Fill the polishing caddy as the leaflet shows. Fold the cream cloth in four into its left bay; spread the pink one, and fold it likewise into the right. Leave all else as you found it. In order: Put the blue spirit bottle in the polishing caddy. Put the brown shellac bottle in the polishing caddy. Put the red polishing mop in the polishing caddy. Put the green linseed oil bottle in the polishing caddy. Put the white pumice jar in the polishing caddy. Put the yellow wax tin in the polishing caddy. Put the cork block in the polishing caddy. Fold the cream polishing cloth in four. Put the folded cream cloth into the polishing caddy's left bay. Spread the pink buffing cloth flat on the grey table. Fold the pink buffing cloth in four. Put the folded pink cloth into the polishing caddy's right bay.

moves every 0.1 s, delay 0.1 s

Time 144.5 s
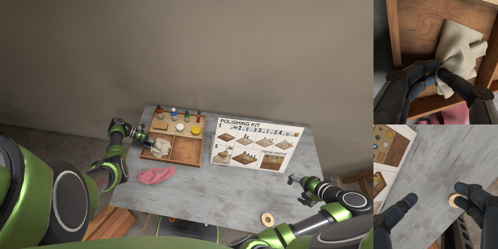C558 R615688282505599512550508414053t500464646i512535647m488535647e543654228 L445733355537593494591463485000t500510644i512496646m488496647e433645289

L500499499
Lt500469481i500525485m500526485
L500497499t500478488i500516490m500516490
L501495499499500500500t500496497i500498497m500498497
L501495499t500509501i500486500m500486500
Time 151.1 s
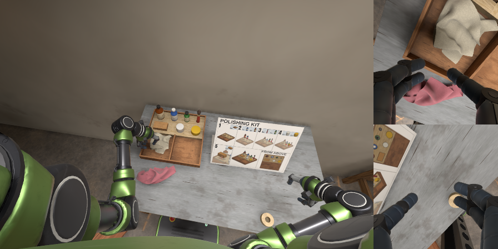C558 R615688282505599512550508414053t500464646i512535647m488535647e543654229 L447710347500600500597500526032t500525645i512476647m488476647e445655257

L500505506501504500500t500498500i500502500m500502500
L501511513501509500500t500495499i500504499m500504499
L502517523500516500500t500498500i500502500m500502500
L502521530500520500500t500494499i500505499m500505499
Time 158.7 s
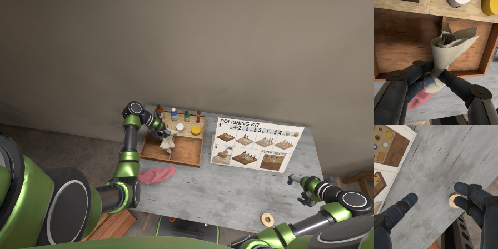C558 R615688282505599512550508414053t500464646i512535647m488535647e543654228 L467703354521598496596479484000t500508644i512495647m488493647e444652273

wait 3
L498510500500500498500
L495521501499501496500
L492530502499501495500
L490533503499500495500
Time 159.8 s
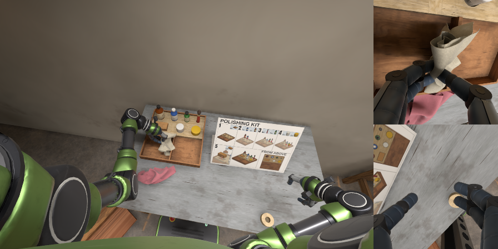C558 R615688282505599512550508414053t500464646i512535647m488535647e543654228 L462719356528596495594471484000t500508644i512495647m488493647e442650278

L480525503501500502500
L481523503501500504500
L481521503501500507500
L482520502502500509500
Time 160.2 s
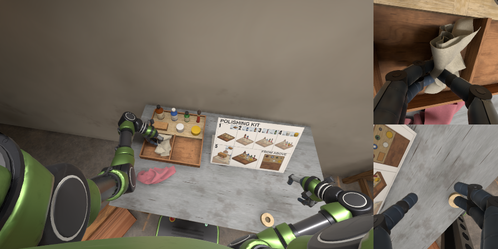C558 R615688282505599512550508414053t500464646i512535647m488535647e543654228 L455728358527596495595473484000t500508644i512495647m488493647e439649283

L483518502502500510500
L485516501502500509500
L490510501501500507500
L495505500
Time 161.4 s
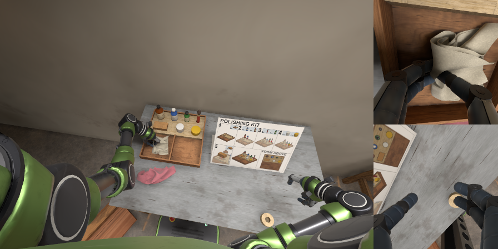C558 R615688282505599512550508414053t500464646i512535647m488535647e543654228 L448735359514599497598486483000t500508643i512494646m488493647e439648286

Lt500518502i500482500m500483500
Lt500515502i500485501m500486501
Lt500506501i500494501m500494501
Lm500499500
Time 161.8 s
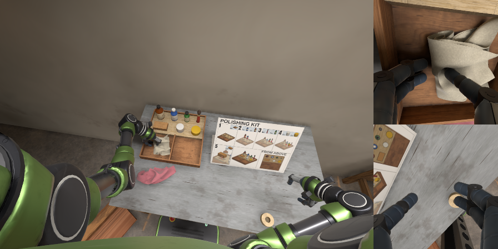C558 R615688282505599512550508414053t500464646i512535647m488535647e543654228 L448735359514599497598486483028t500523645i512478646m488478646e439648286

Lt500499500
Li500501500
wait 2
L500489499
L500479498
L499470496501498500500
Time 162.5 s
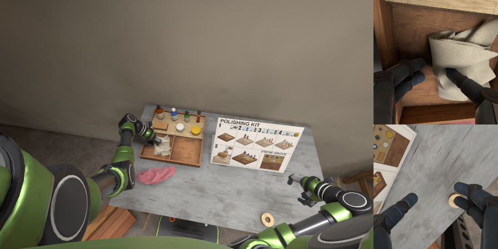C558 R615688282505599512550508414053t500464646i512535647m488535647e543654228 L448734359514599497598486483030t500524645i512477647m488477646e439648285

L498468492501496501500t500501500i500499500m500499500
L496467483500489503500
L494467472500483506500
L492468462499476507500
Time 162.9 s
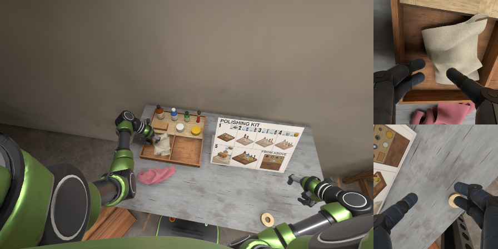C558 R615688282505599512550508414053t500464646i512535647m488535647e543654228 L447724357512599499599488488031t500525645i512476647m488476646e440651277

L491470457499473508500
L492476461499476507500
L494482470500482506500
L496490483500489504500
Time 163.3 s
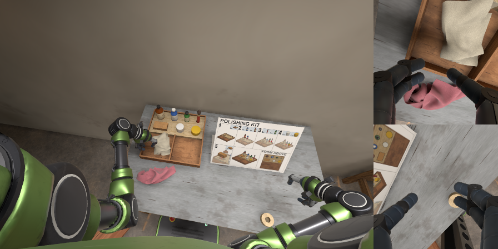C558 R615688282505599512550508414053t500464646i512535647m488535647e543654229 L444713344503600500598497517032t500525645i512476647m488476646e444655256

L498495492
hold
hold
hold
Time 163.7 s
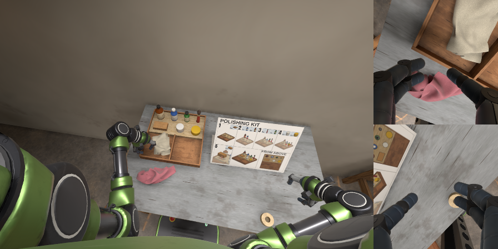C558 R615688282505599512550508414053t500464646i512535647m488535647e543654229 L443711339500600501596500527032t500525645i512476647m488476646e446655250

L507506507500502500500t500504500i500496499m500496500
L514513516500503500500
L522522526500505500500i500497500
L527526533500506500500
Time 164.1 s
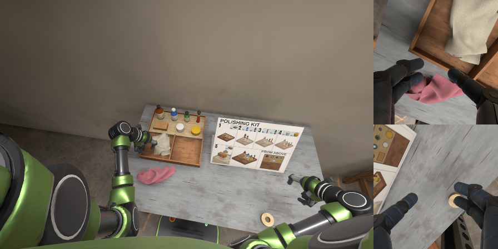C558 R615688282505599512550508414053t500464646i512535647m488535647e543654229 L445713342500600500597500525037t500528645i512474646m488474646e445655253

L530529536500506500500
L530529535500506499500
L525528527500505499500
L518527518
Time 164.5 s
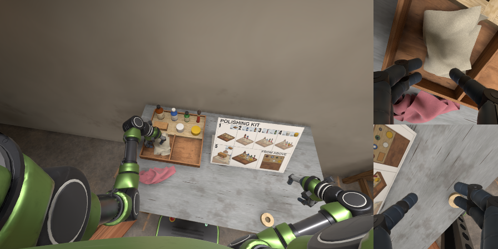C558 R615688282505599512550508414053t500464646i512535647m488535647e543654228 L455723354500600499598501518040t500529645i512472647m488472646e445654266

L510527509501502500500
L504525504
L501520500501502500500
L499513498501503500500
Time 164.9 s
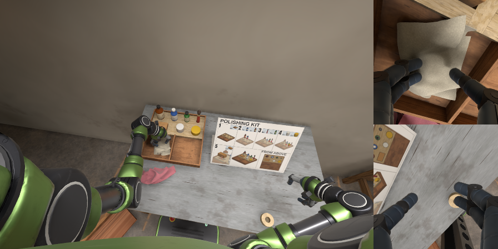C558 R615688282505599512550508414053t500464646i512535647m488535647e543654228 L460733359500600499599500515040t500529645i512472647m488472646e445652274

L497507495500507500500
L494503492500511500500
L493501490500514500500i500499500
L493499489500515499500
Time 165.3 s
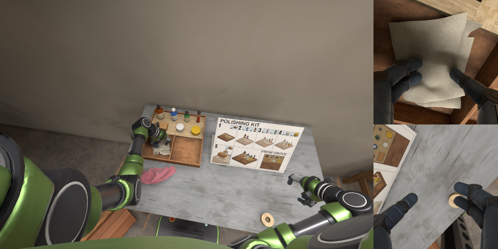C558 R615688282505599512550508414053t500464646i512535647m488535647e543654229 L459736358500600500600500507039t500529645i512473647m488473646e445651275

L494490491500512500500
L495479493m500499501
L495470492500499500500
L492466486499492500500t500496500i500504500m500504500
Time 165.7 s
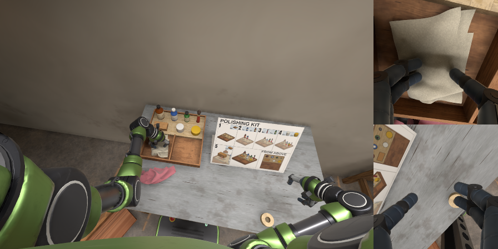C558 R615688282505599512550508414053t500464646i512535647m488535647e543654228 L457733355500600500600500493040t500529645i512472647m488472646e445652274

L486466475499484500500t500492498i500506499m500507498
L481467465500477500500t500497500i500503500m500504500
L477468459500472500500t500491497i500507498m500508498
L477469459500471500500t500483494i500514496m500514496
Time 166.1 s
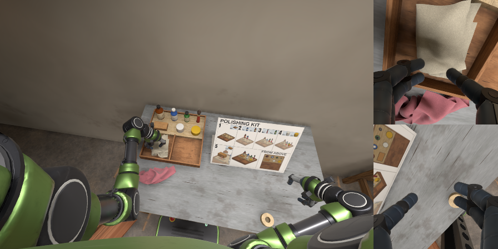C558 R615688282505599512550508414053t500464646i512535647m488535647e543654228 L453721348500600500600500509030t500524644i512476646m488477646e445654261

L480474465500475500500t500502501i500499500m500499500
L485480473500481500500i500495502
L491489484500489500500m500491503
L495495492499495500500
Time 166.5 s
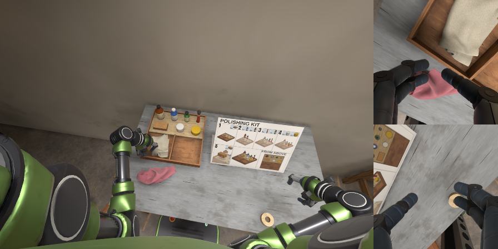C558 R615688282505599512550508414053t500464646i512535647m488535647e543654229 L446712336500600500592500539023t500520644i512480645m488480645e447655245

hold
hold
hold
B500499500
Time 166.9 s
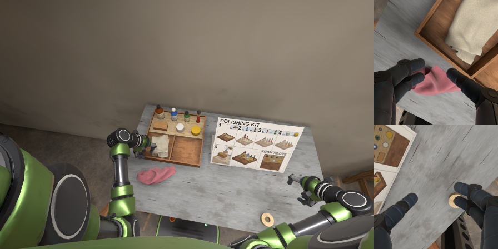C558 R615688282505599512550508414053t500464646i512535647m488535647e543654229 L445711334500600499590500543032t500525645i512476647m488476647e448654243

B496494500
B488485500
B479474499
B472465499
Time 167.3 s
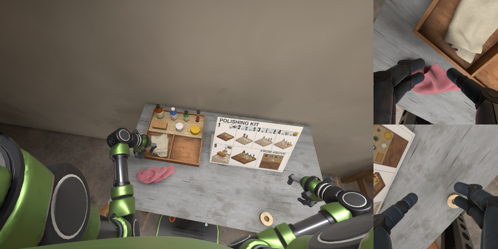C559 R616688281505599512550508414053t500464646i512535647m488535647e545654227 L446711333501600499590500543032t500525645i512476647m488476647e449654241

B467458499
B463453499
B462452499
B464454499
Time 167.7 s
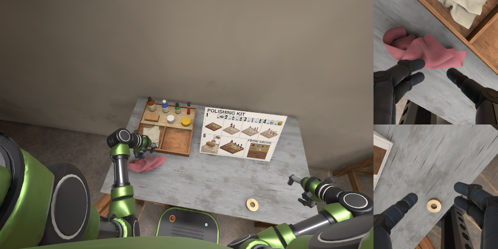C558 R616688282505599513550508414053t500464646i512535647m488535647e543654229 L445711334500600499590500543032t500525645i512476647m488476647e448654242

B468459499
B473466499
B480474499
B488484500
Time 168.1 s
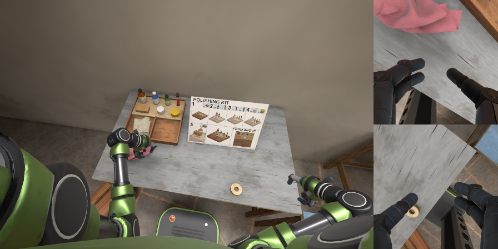C558 R615688283505599513550509414053t500464646i512535647m488535647e542654230 L444710335500600500590500543032t500525645i512476647m488476647e446654244

hold
hold
L489505509500495500500 B500500500
L481507514500490500500
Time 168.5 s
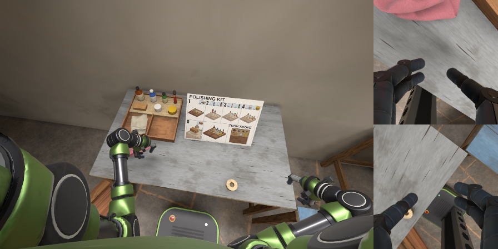C558 R614688283505599513550509414053t500464646i512535647m488535647e542654230 L444711335500600500590500543032t500525645i512476647m488476647e447654244

L471509521500483500500
L461511526500478500500
L454514532501474500500
L450516536501472500500
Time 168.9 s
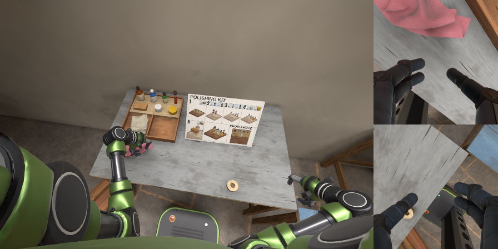C558 R615688282505599512550508414053t500464646i512535647m488535647e543654229 L436714341501600499582500558032t500525645i512476647m488476647e446655249

L450516536501472501500
L453514533500474501500
L463511526500480501500
L474507518501485501500
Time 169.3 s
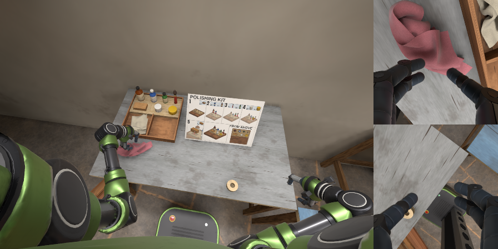C558 R615688282505599512550508414053t500464646i512535647m488535647e544654228 L419720353501600499558500581032t500525645i512476647m488476647e442654260

L486504509
L494501503501496501500
hold
hold
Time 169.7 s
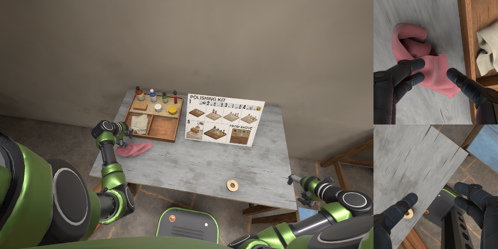C558 R615688282505599512550508414053t500464646i512535647m488535647e543654229 L412722358500600500547500588032t500525645i512476647m488476647e439653265

hold
L501510497
L502520496
L502526495
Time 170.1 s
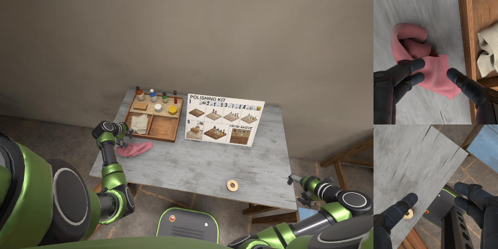C558 R615688282505599512550508414053t500464646i512535647m488535647e543654229 L412724358500600500547500589032t500525645i512476647m488476647e439653265

L502525496
L501522498
L500519499
L500512499
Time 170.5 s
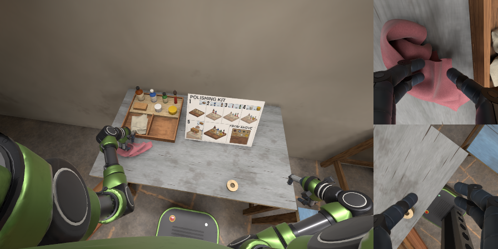C558 R615688282505599512550508414053t500464646i512535647m488535647e543654229 L412733357500600500546500589032t500525645i512476647m488476647e439653266

hold
hold
hold
Lt500496500i500504500m500505500
Lt500495500i500505500
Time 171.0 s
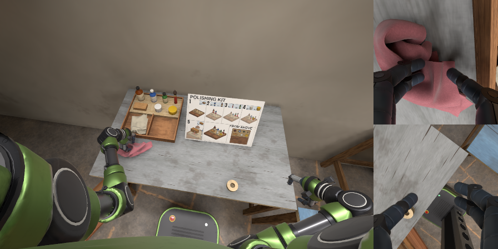C558 R615688282505599512550508414053t500464646i512535647m488535647e543654229 L412735357500600500547500589032t500525645i512476647m488476647e439653266

Li500505500m500506500
Lt500495500i500505500m500506500
Lt500495500i500505500m500506500
Li500505500m500506500
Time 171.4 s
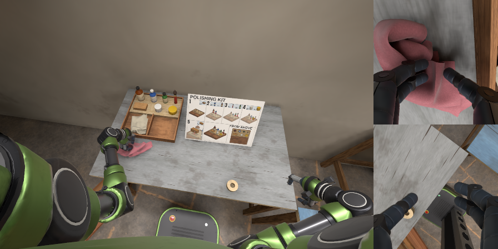C558 R615688282505599512550508414053t500464646i512535647m488535647e543654229 L412735357500600500546500589020t500519645i512482647m488483647e439653266

Lt500495500i500505500m500506500
Lt500495500i500505500m500506500
Lt500495500i500505500m500506500
Lt500495500i500506500m500506500
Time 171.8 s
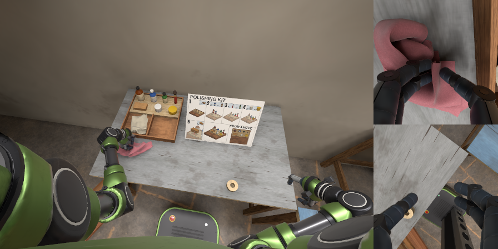C558 R615688282505599512550508414053t500464646i512535647m488535647e543654229 L412735357500600500546500589008t500513645i512487647m488490647e439653266

Lt500495500i500506500m500506500
Lt500495500i500506500m500506500
Lt500495500i500506499m500506499
Lt500495500i500506500
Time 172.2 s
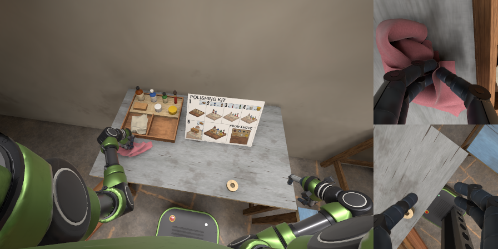C558 R615688282505599512550508414053t500464646i512535647m488535647e543654229 L412735357500600500546500589000t500509646i512493647m488495648e439653266

Lt500498499i500504499m500503498
Lt500485493i500512495m500514494
Lt500473484i500521488m500524488
Lt500466476i500528483m500530482
hold
Li500526484
hold
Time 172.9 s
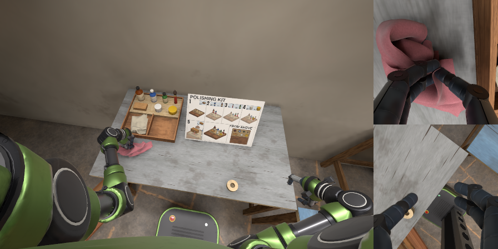C558 R615688282505599512550508414053t500464646i512535647m488535647e543654229 L412735357500600500546500589000t500506645i512497646m488496647e439653266

hold
hold
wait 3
R494500502502495500500t500505500i500495500m500495500 L503487499500504500500
R488502506504491500500t500509499i500493499m500493499 L506473498500509500500
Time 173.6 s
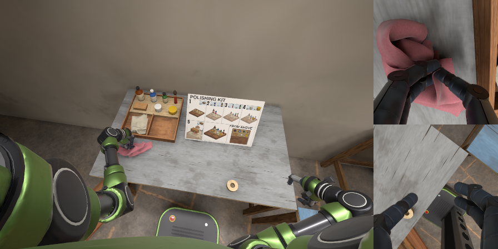C558 R615688282505599512550508414053t500464646i512535647m488535647e543654229 L412735357500600500547500588000t500506645i512497646m488497647e439653266

R481503509506486499500t500503500i500497500m500497500 L510457498501513500500
R476504511507483499500t500510497i500492498m500492498 L512449496501516500500
R472504513508479499500t500498500i500501500m500500501 L514444496500518500500t500468478
R469504515509477500500i500501500m500501500 L514442496500519500500
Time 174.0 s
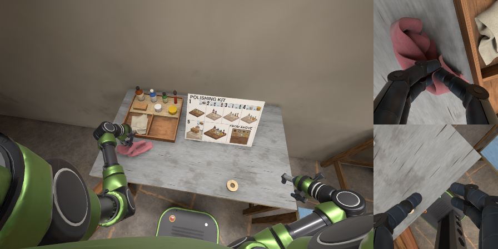C558 R608689286503598520564513425038t500473644i512528646m488528646e541654227 L416720356500600501560499580000t500506645i512497646m488496647e440654264

R467505516510476500500 L514441497500519500500
R466505518511476500500t500498501 L515441497500519500500
R465505518512477500500 L517442496500519500500
R466505519512477501500 L520443495500519499500
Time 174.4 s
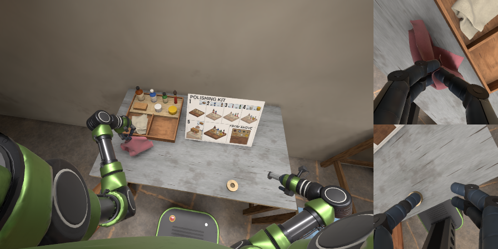C558 R597691292496595532583520449044t500469645i512530646m488530646e539653224 L421700355499600502577499564000t500506645i512497646m488496647e441654263

R465506519513478501500 L525448494500519499500
R465506519513478502500 L530453493499518500500
R464506519514479502500 L534460493499517500500
R464506518515479502500 L537466492500515500500
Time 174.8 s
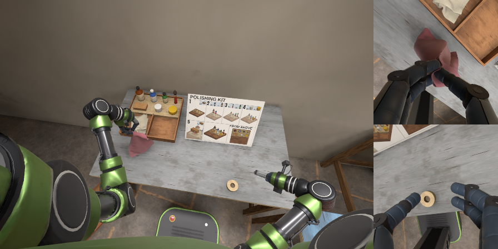C558 R584693300485589543593527476044t500469646i512530646m488530646e538653222 L430682353500600502589499545000t500506645i512497646m488496647e441653266

R463506517517479503500 L539473492500514499500
R462506516518479503500 L541478491500512499500
R460506516519480503500 L542482491500511500500
R459506516520480503500 L543485491500511500500
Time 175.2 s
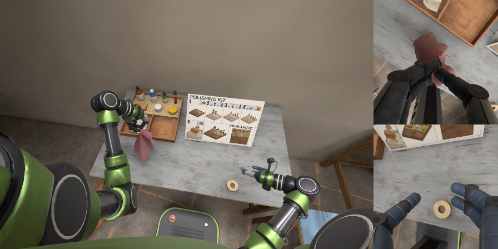C558 R570695307470578555595531507044t500469646i512530646m488530646e539652219 L444672351500600503595499530000t500506645i512497647m488496647e442653267

R459507515520480503500 L543487490500511499500
R458507515521480504500 L544488490500511499500
R458507515521481505500 L544487490500510499500
R457508516522481506500 L544487490500510500500
